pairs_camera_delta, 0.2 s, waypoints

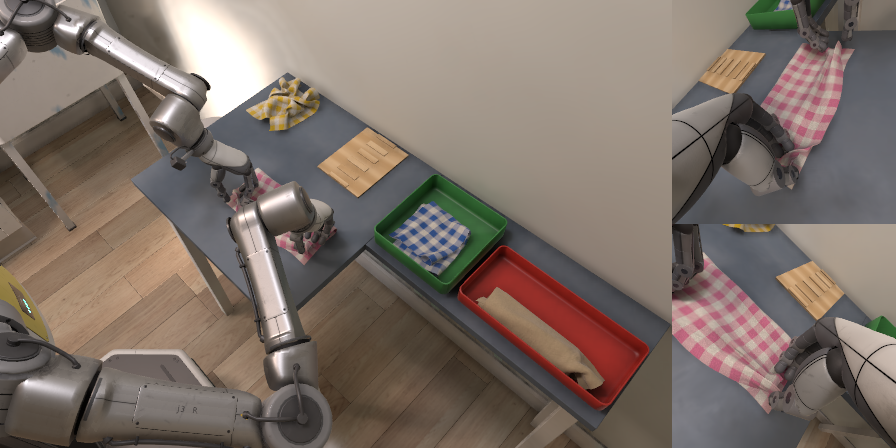R -64 37 1104, -9 67 73, 49 -61 62, 24, tips 15 31 134, 25 72 135, 6 71 135, -11 71 132. L -235 -63 1202, -8 70 71, -98 7 -18, 19, tips 16 -33 134, 25 -68 135, 6 -69 135, -11 -69 131. Base. Camera 968, -7 -56 -83

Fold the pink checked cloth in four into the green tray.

R: position x=-4 y=-10 z=-11 rotation rx=+0.6 ry=-1.1 rz=-2.4 grip=+4 thumb thumb_x=+0 thumb_y=-2 thumb_z=+0 index index_x=+0 index_y=+1 index_z=+0 middle middle_x=+0 middle_y=+2 middle_z=+0 ring ring_x=+0 ring_y=+2 ring_z=+0 | L: position x=-1 y=-3 z=-4 grip=+5 thumb thumb_x=-1 thumb_y=+2 thumb_z=+0 index index_x=+0 index_y=-4 index_z=+0 middle middle_x=+0 middle_y=-2 middle_z=+0 ring ring_x=+0 ring_y=-3 ring_z=+0 | base forward=+0 left=+0 turn_left=+0.0
